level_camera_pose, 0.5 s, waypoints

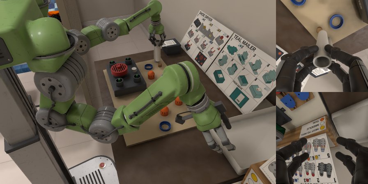R 226 526 392, 56 82 -11, 18 1 98, 60, tips 18 -38 147, 18 38 147, -18 38 147, -18 -38 147. L 90 641 1244, 9 97 24, -94 0 35, 11, tips 21 12 146, 18 -15 146, -18 -11 145, -18 12 145. Base. Camera 839, -4 65 76, 100 6 0
R557631348556582489518501598060t500500500i500500500m500500500r500500500 L523660561509597524406500535011t500500500i500500500m500500500r500500500 B500500500

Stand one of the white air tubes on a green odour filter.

R556631348556582489518500598060 L488645558509598520407501536000t497482491i501527486m501522489r501478489
